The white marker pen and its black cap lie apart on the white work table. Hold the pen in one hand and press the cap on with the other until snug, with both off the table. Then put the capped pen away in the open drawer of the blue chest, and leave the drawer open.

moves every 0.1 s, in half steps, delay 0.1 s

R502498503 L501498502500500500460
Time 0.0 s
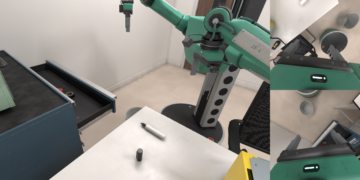C532 R492541478501600500508500400110e526500565 L566567377500600500492500600110e639553335

L490504499500506500460
L473516492500514500460
L455526484500522500473
Re498504497 L439536481500530500500e466496496
L431540479498534501500e460492497
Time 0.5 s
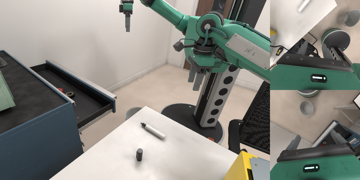C532 R492541479501600500508500400110e526501565 L557573374501600501508499600052e634551334

L427540476499534503500
L427542476500536500500
L429540475498536501500e454470500
Re498498497 L427540476499536503500e454460500
L429540475499534503500
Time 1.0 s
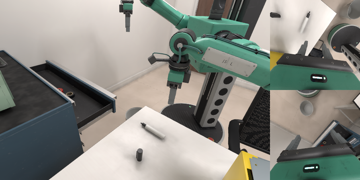C532 R492541479501600500508500400110e526500565 L537584367501600500539499592052e622545334

L425540473499536503500
L430540477498534501500e443454509
L445532483498528501500e450462509
L461518487499520503500e465472508
L481510495501510502500e478484505
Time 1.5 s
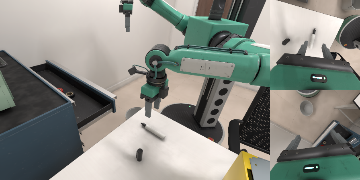C532 R492541478501600500508500400110e526500565 L520594361500600500563500577052e610534336

L493502499e486494503
hold
hold
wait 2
L504496503
L505494504
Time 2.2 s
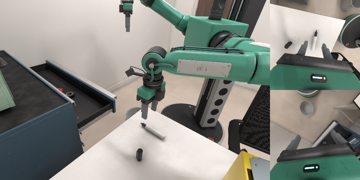C532 R492541479501600500508500400110e526500565 L519595361500600500564500577052e609534336

hold
hold
hold
L501516502
L501538502500502500500
L500554500e486492503
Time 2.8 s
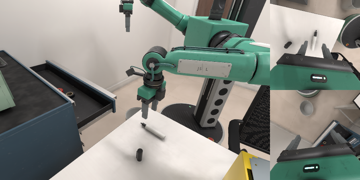C532 R492541479501600500508500400110e526500565 L519597361500600500564500577052e609535336

L500560500
L501554502498500501500
L503550501e482488505
L503538501e481486506
L501526502e484496504
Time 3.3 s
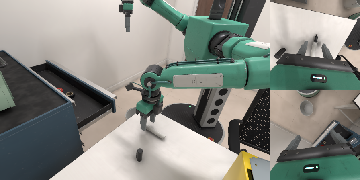C532 R492541478501600500508500400110e526500565 L519613361500600500565500576052e605532337

L501514502500500500500e489502501
hold
hold
L503500501500500500460
L503500501500500500460
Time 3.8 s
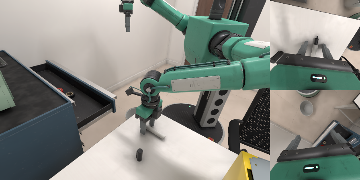C532 R492541479501600500508500400110e526500565 L518615361500600500565500576051e604533337

L503500501500500500460
hold
hold
hold
hold
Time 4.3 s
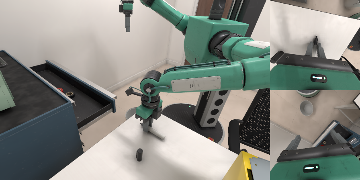C532 R492541479501600500508500400110e526500565 L518615361500600500565500576017e605533337

hold
hold
R505504493494504497460 L502472503
R509512483486510492460 L501444506500498500500
R512518477481514486460 L499422510501490502500
R514520472474516482471 L496416514502482503500
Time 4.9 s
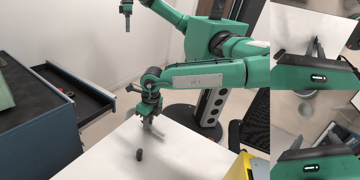C532 R493543476505600493503493400071e524504566 L518608361500600500564500577016e607531337

R514520467474518482500 L492428518502474503500
R512520468474518482500 L491450521505470504500
R513522465473518481500 L489468522506466506500
R513522465474518482500 L490478524504464507500
R514518467472518483500 L489482525504466507500
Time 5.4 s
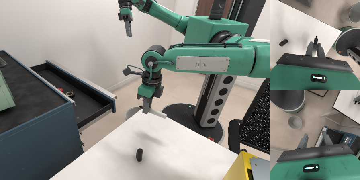C532 R496550466519593468482471406052e520515570 L516593366495600503540499592016e607528337

R514518467472518483500e490542519 L489482525504466507500e491500500
R512520468474518482500e491542517 L490482524504464507500e494498501
R511520466473518481500e489550518 L490484524506464506500
R511518466471518482500e490552519 L489482525506466506500
R510516469472518483500 L488482523504466507500
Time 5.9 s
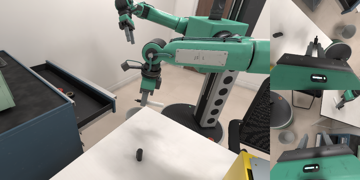C532 R499555456526577442460454421052e517527576 L512589372487599504508497600016e606526338

R510516469474518482500 L489482522504464507500
R510518469474518482500 L489484522505464509500
R509518467474518482500 L489484522505464509500
R508516470473518481500 L490482524504464507500
R508516470471518482500 L490482524506466506500
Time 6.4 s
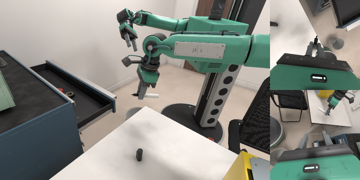C532 R501560447525556421439445442052e515541579 L509585378479598503474492596016e605523339

R508516470472518483500 L490482524506466506500
R508516470474518482500 L491482521504464507500
R507516471474518482500 L491482521504464507500
R507516471474518482500 L489484522504464507500e482486508
R507516471474518482500 L489484522504466507500
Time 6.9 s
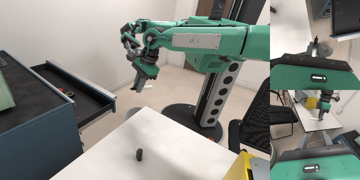C532 R503566438517531406422446468052e515556580 L506581384473596499444485581016e602518341

R507516471472518483500 L489484522506466506500
R508516473472518483500 L489480522506464506500
R508516473473518481500 L489480522504464507500
R505514472473518481500 L491482521504464507500
R505516472472518483500 L491484521504464507500
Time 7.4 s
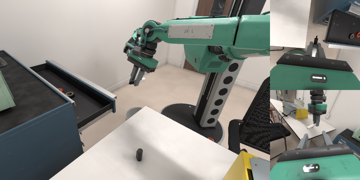C532 R504570430503504400410456495052e517574576 L502577389469595493421478558016e598512344

R506516474472518483500 L491482521504466507500
R503514477475518484500 L491482521504468507500
R504514479478516485500 L493484520504468507500e479482516
R505510484482512487500 L495488516503474505500e482490512
R503508489488508491500 L497490511502484503500e487492510
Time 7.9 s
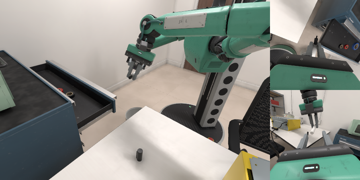C532 R505575423486482403406472519052e525597567 L500573395466593487409471529016e593506349

R503502496493506495500 L498494505501492502500
hold
hold
hold
hold
hold
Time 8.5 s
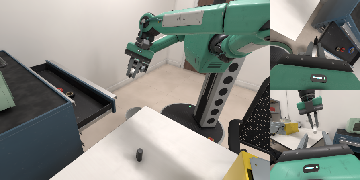C532 R505576422482479404406476523052e527600566 L499573395466593485408470524016e592506349

R502496503
L502496503
R504496503
hold
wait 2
R498496480
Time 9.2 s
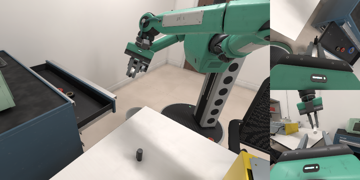C532 R505576422482479404406476523052e526599566 L499572395466593485408470524016e592506349

R493494458
R491492443500498500500
R491492439
R492490440
R491488448
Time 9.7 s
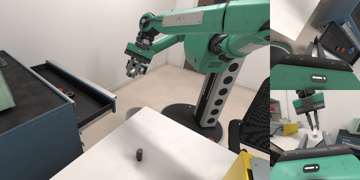C532 R502575408483479404405476522052e527600550 L499572395466593485408470524016e592506349

R494488457
R495490466
R497492483
hold
hold
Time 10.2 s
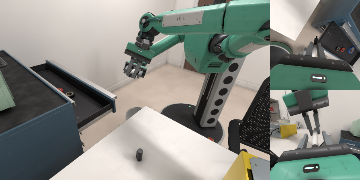C532 R501573399483479404405476522052e528599542 L499572395466593485408470524016e592506349

R502498503500500500460
R504498503500500500460
R504498503498500501462
hold
hold
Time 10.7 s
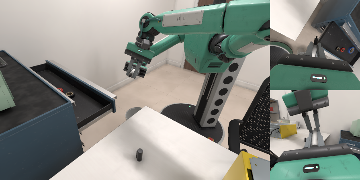C532 R501573399483478404405476522018e528600542 L499572395466593485408470524016e592505350

hold
L501498502501500502535
hold
R504496503500500500500
R501496502
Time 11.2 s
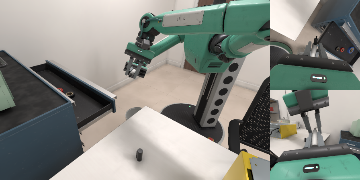C532 R501573399483478404406476522017e528601542 L499572395466593485408470524037e592506349

hold
hold
L508486502
L517464502497500499500
L528456484493506499500
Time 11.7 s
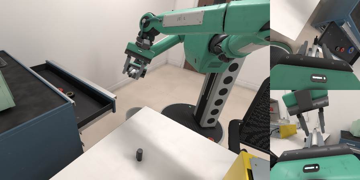C532 R500573399483478404406476522017e528600542 L500571395466593485408470524051e594505349

L540472453484514500500
L539502426478518501500
L530528414473518501500
L525544413472518499500e543562467
L523548414473518501500e545576466
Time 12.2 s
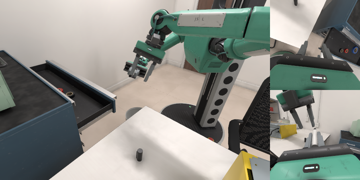C532 R501573399483478404406476522017e528600542 L508570378462589474413475542051e608516341

L523548414473518501500
L523546414473518501500
L524546416473518501500
L524546416473518501500
L524546416475518500500
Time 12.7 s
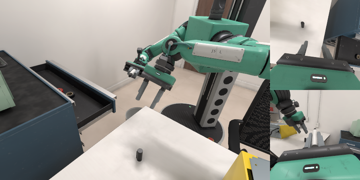C532 R501573399483478404406476522017e528600542 L513582356456581462421485560051e621536335

L521544419475518500500
L519536432478514501500e546606513
L516526450484510500500e535566513
L509512472489506501500e518530508
Le506512503
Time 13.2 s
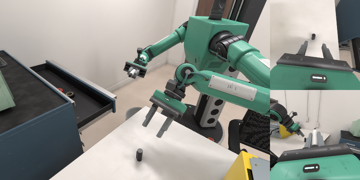C532 R501573399483478404406476522017e528600542 L518594336448572453432499573051e636569337

L502498499
hold
hold
L492510493
L482526485
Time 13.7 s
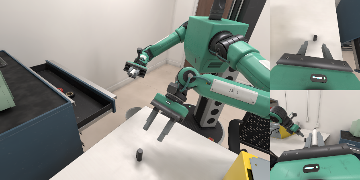C532 R501573399483478404406476522017e528600542 L517595334448571452432499573051e635569336

L476536477
L472540474
L472540474
L476534477
L481524483
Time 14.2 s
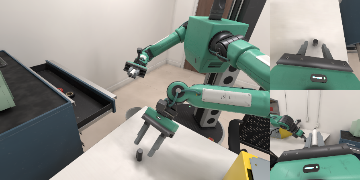C532 R501573399483478404406476523017e528600542 L510607327448571452432500573051e629555334

L489516488
L494508494
hold
hold
L504494503500500500460
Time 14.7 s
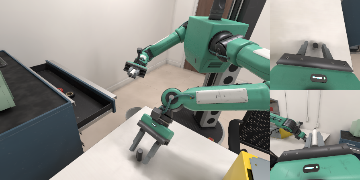C532 R501573399483478404406476522017e528600542 L507610325448571452432499573051e625546334

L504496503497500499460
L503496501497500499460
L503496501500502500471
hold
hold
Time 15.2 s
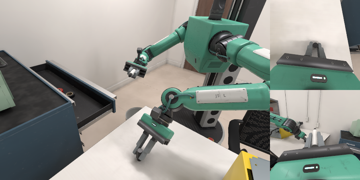C532 R501573399483478404406476522017e528600542 L507610325448571452432500574018e625547334

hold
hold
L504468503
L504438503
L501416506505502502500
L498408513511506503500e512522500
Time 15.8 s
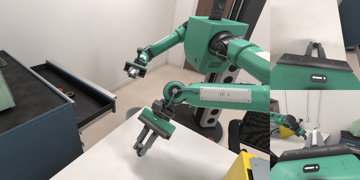C532 R501573399483478404406476522017e528600542 L507598326447571454433498574018e628555334

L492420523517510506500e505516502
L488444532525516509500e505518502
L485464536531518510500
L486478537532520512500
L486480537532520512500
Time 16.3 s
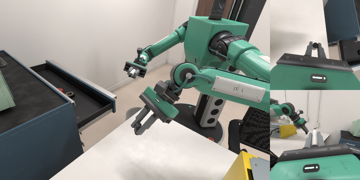C532 R501573399483478404406476522017e528600542 L504584334437575480446475580018e630561335

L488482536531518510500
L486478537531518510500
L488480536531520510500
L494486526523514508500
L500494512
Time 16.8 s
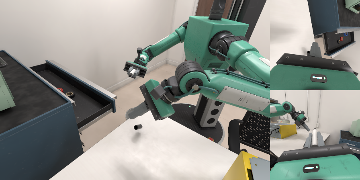C532 R501573399483478404406476522017e528600542 L501580342430570510461450578000e630564335

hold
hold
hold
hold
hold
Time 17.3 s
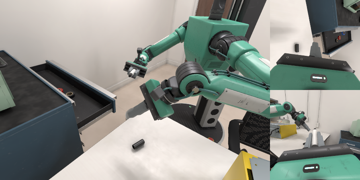C532 R501573399483478404406476522017e528600542 L500580343429570512462448577000e630565335

hold
hold
L513506502493496495540
L525516504486494487540
L533526507480492481540
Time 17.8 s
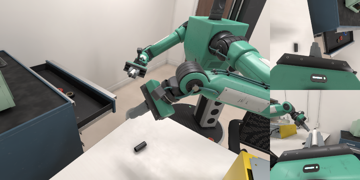C532 R501573399483478404406476522017e528600542 L503582343432573507458454578020e630565335

L540532505474488478532
L542532506473488476500
L542532506472488474500
L542530506472488474500
L540528505476490477500
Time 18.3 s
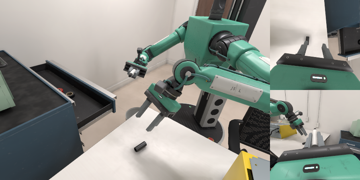C532 R501573399483478404406476522017e528600542 L513592344451585480442486580052e630560335

L531520503481492483500
L524512502487494489500
L514504504494496494500
L505500502
hold
